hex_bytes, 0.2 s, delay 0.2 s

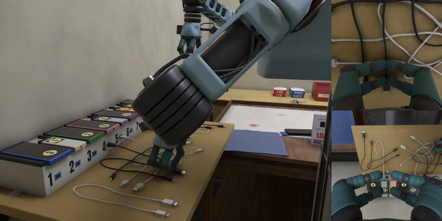R 84 74 1025, -6 100 2, -36 0 -93, 12, tips 19 -14 109, 19 14 109, -19 15 109, -19 -14 109. L -4 350 714, -10 99 5, 46 0 89, 0, tips 19 5 110, 19 -7 111, -19 -8 108, -19 7 108. Base. Camera 1199, 0 24 97, 100 1 0

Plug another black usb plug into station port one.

800800800800800800E2B8008008008008008008008008008008008008028017BB800800800FFF800800800800800800800800800800800800800800800
